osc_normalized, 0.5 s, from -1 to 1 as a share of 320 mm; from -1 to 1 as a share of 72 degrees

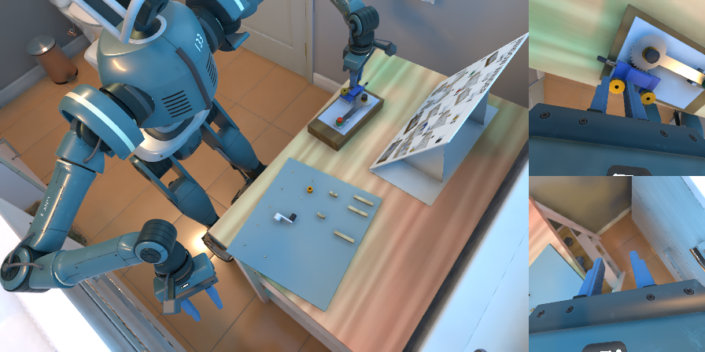R 434 -380 159, 41 -19 -89, -49 -87 -4, 41. L 370 414 83, 0 0 -100, 1 -100 0, 23. Base. Camera 676 -365 894, -37 36 -86, 82 57 -12

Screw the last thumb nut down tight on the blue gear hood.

[0.000, 0.000, 0.000, 0.000, 0.000, 0.000, 0.26, 0.000, -0.001, -0.001, 0.000, 0.000, -0.524, 1.00, 0.000, 0.000, 0.000]
